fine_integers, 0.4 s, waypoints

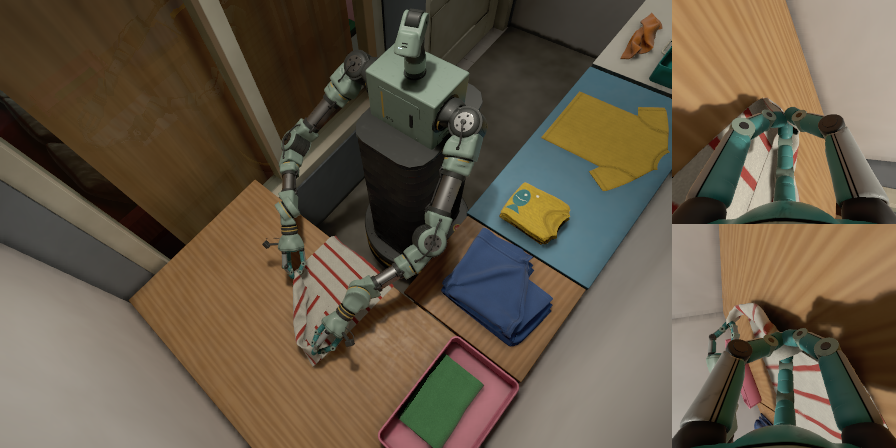R 696 -14 842, 60 54 -59, -69 -2 -72, 0, tips 0 -7 146, 8 0 146, -6 7 147. L 830 239 849, 91 -4 -41, 41 9 91, 0, tips 0 10 147, 2 -3 144, -9 -3 147. Base. Camera 809 612 2204, -23 -42 -88, -68 72 -16
69565,-1369,84208,-17556,13359,-2103,33,0,-714,14646,790,24,14559,-650,685,14735,82978,23872,84943,14416,15389,8970,0,0,960,14670,155,-314,14422,-891,-296,14749,0,0,0

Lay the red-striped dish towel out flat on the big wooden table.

68718,-2493,84824,-17558,13361,-2101,6525,0,-3963,14624,3451,2003,14648,-3521,2018,14634,81729,23906,85546,14426,15383,8971,8231,0,4841,14600,4266,-2470,14645,-4218,-2470,14637,2,1,0
